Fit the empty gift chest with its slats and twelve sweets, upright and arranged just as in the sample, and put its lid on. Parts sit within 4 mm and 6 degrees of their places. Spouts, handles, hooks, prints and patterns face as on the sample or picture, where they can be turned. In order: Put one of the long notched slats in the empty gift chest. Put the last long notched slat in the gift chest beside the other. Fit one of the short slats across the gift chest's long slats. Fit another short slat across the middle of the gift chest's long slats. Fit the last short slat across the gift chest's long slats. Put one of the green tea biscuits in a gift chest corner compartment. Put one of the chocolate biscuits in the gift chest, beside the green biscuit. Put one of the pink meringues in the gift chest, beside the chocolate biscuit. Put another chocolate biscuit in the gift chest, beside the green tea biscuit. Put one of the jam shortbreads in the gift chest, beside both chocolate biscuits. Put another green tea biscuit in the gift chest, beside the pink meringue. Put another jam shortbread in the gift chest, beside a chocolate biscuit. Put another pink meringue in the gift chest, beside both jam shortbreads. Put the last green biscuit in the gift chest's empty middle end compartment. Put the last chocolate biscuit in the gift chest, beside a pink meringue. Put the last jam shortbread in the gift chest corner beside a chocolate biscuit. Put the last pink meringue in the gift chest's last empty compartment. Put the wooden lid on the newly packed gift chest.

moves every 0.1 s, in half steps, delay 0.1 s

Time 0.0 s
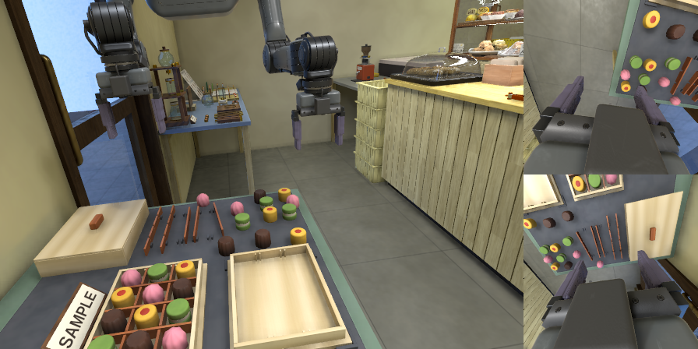C524 R426540411500600500401500487094e397502495 L528562436500600500401500487094e509512525

hold
B500501504
B500503513
B500506525
B500509538
B499512549
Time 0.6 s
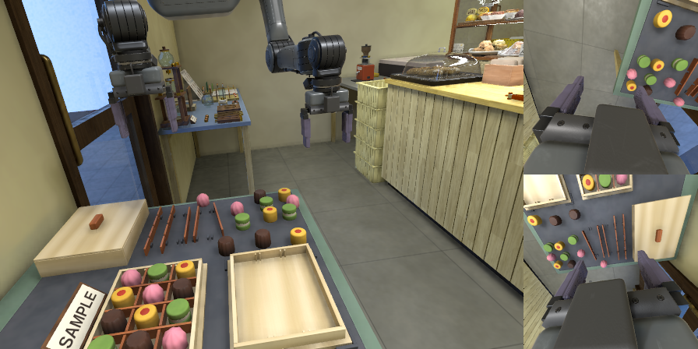C524 R436540411500600500402500482094e401502494 L536562441500600500402500482094e512512527

B499515559
B499516566
B499517572
B499518574
B499518575
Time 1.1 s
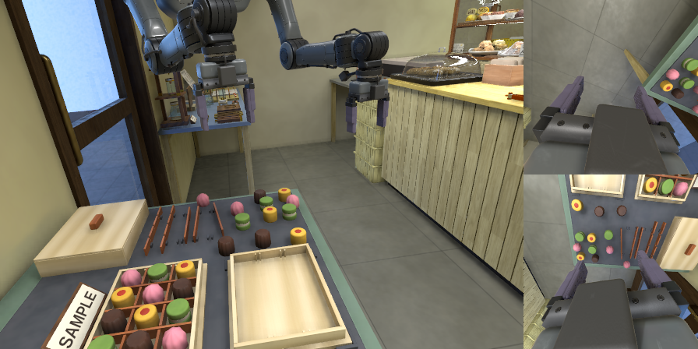C524 R481540417500600500409500458094e425502489 L570562470500600500409500459094e525512547

B499518574
B499517571
B499515564
B499513556
B499511546
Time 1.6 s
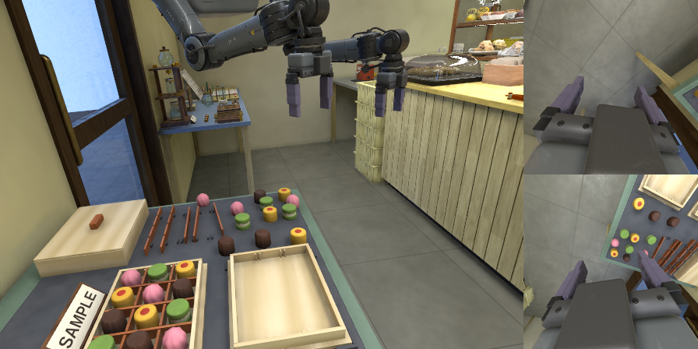C524 R526540435500600500423500436094e455502490 L599562511500600500423500436094e535512573

B499509536
B500506524
B500503511
B501501507
B504500514
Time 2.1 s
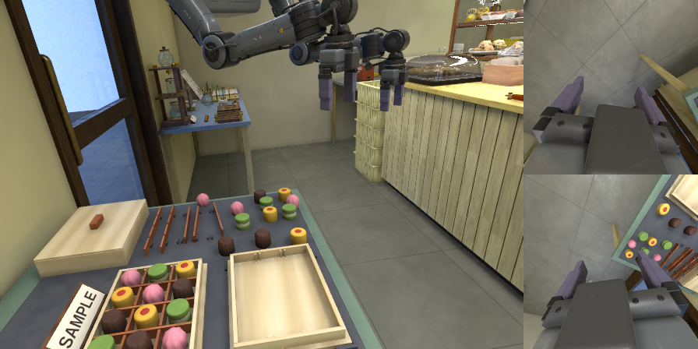C524 R542540445500600500430500429094e467502493 L606562527500600500430500429094e537512585

B507501527
B510503540
B512504552
B514505561
B516506568
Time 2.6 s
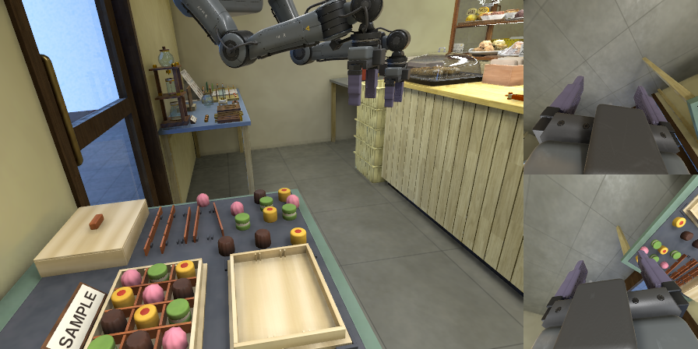C524 R563540456500600500441500419094e480502493 L615562546500600500441500419094e538512592

B517506572
B517506574
B517506574
B517506573
B516505569
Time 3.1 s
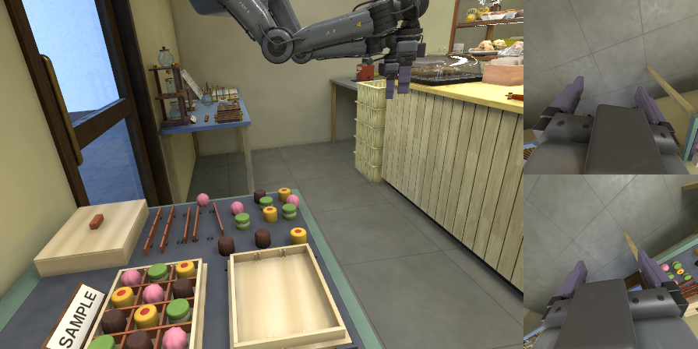C524 R600540485500600500465500406094e509502498 L625562586500600500465500406094e538512609

B515505562
B513504553
B510503544
B507502532
B504502519
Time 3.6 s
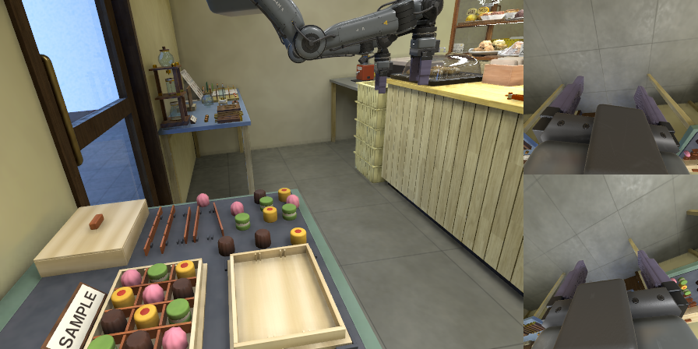C524 R621540513500600500485500401094e532502507 L625562618500600500485500401094e535512623

hold
hold
hold
hold
hold
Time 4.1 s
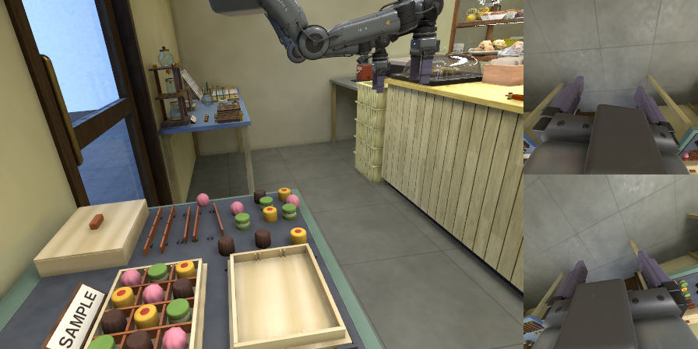C524 R623540516500600500487500401094e534502510 L625562621500600500487500401094e534512625

hold
R500502500 L500502500
R500510500e500510500 L500510500e500510500
R500524500e500526500 L500524500e500526500
R499540498e500538500 L500540500e500538500
R500550500e499542498 L500550500e500542500
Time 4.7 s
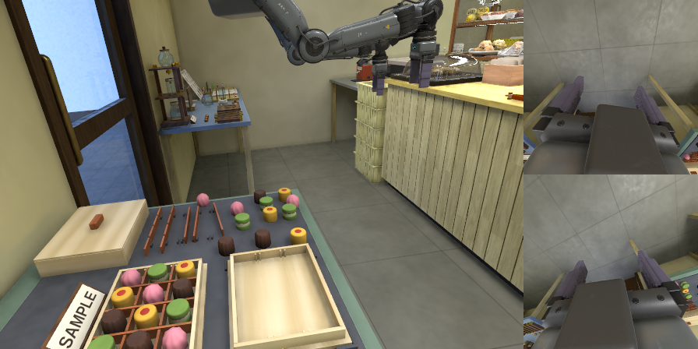C524 R623544516500600500487500401094e534505510 L625566621500600500487500401094e534514625

R500550500e497542499 L500550500e500542500
R500542500e500542500 L500542500e500542500
R500542500e500542500 L500542500e500542500
R500542500e500542500 L500542500e500542500
R500542500e500542500 L500540500e500542500
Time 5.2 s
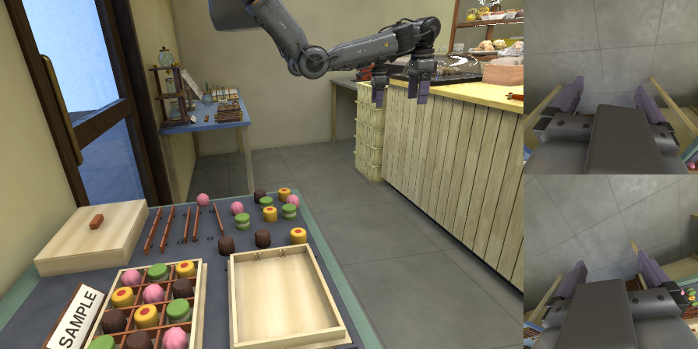C524 R623557516500600500487500401094e534517509 L625579621500600500487500401094e534526625

R500532500e501540502 L500532500e500542500
R500518500e503530501 L500518500e500532500
hold
hold
hold
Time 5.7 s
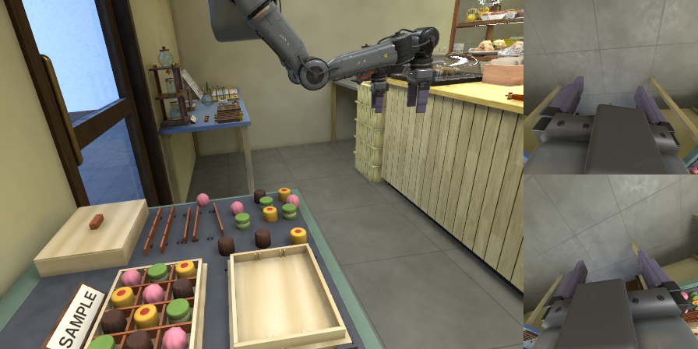C524 R623562516500600500487500401094e535525510 L625585621500600500487500401094e534535625

hold
hold
R487508482500506500460
R472518459500514500460
R454528436500522500460
R446532423500526500500
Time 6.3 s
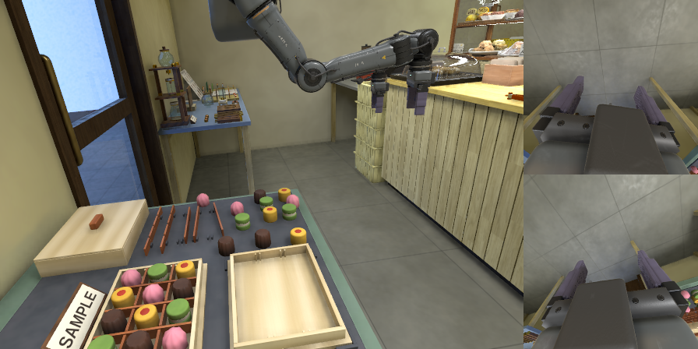C524 R620564512500600500483500402094e531527508 L625585621500600500487500401094e534535625

R440534417500528500500
R439534415500530500460
R437534414498530501460
R436532417498528501460
R434532418500528500470
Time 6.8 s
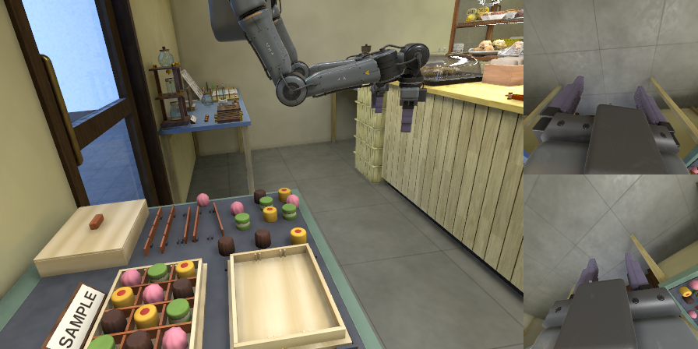C524 R604573490500600500457500410044e516536501 L625585621500600500487500401094e534535625

R431530420500530500500
R429528421500530500500
R430528423500530500500
R427528425498528501500
R425526426498528501500
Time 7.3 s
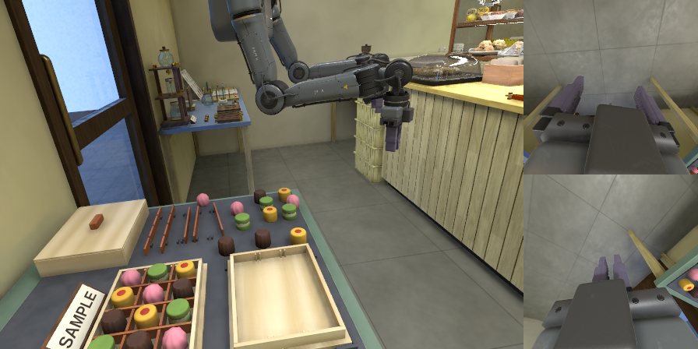C524 R585581467501600500433501425014e501540498 L625585621500600500487500401094e534535625

R421524428500528500500
R421522430500528500500
R417520432500524500500
R415518433498518501500
R411518438499516503500
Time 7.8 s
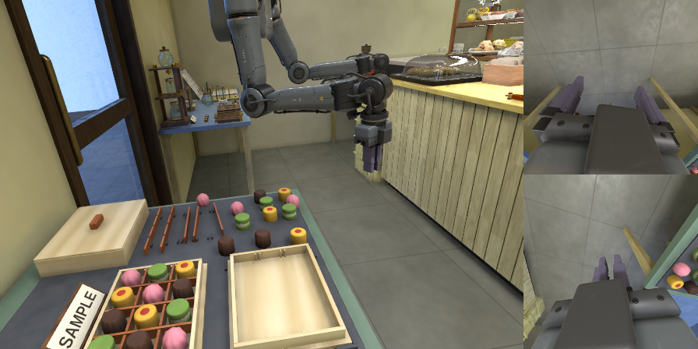C524 R564588447501600500417501445014e490542499 L625585621500600500487500401094e534535625

R410514441501516502500
R408512445500516500500
R405510447498516501500
R401508453498516501500
R401504456500516500500
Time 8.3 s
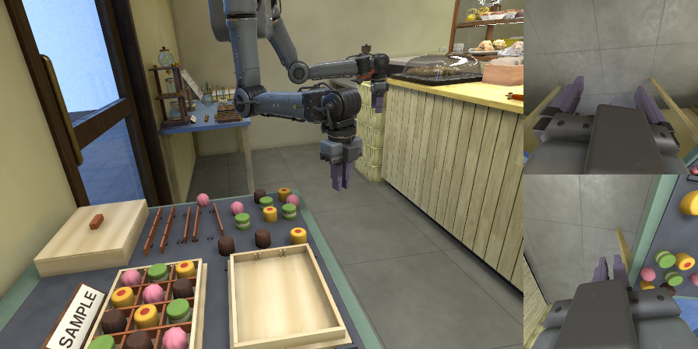C524 R539592431500600500409500458014e484542503 L625585621500600500487500401094e534535625

R399502461500516500500
R398502467498518501500
R393502471499518503500
R394502476501518502500
R393500483500518500500
